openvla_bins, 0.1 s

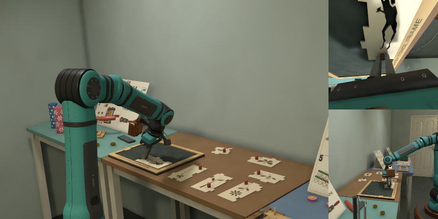R -85 204 1896, -33 83 45, -51 24 -82, 11. Camera 1466, -7 -97 -24

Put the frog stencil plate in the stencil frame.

128 129 128 128 128 128 0
